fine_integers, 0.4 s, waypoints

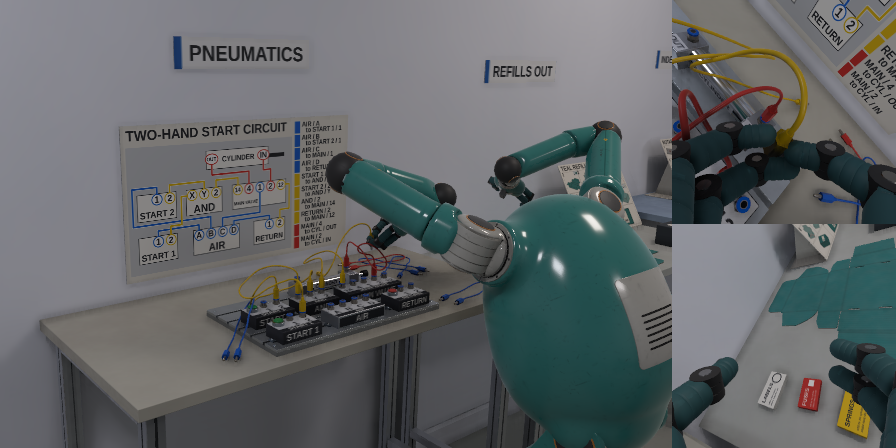R 454 -388 1075, 48 -75 -45, -87 -35 -35, 71, tips 0 -45 144, 12 43 145, -12 43 145. L 515 116 999, 76 31 -58, 60 -69 42, 0, tips 0 9 129, 12 -13 132, -12 4 128. Base. Camera -859 1369 1489, 75 -62 -24, -63 -77 2
45405,-38810,107512,18730,-15706,14326,7065,0,-4468,14377,1151,4305,14547,-1152,4310,14533,51472,11602,99949,24449,12141,14078,0,0,884,12931,1151,-1336,13150,-1151,395,12840,0,0,0

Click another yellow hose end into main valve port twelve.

45416,-38813,107514,18734,-15702,14324,7078,0,-4448,14378,1152,4282,14571,-1151,4356,14573,51334,11607,97140,24896,11792,14743,0,0,73,12424,1152,-239,12646,-1151,758,12576,-5,-2,0
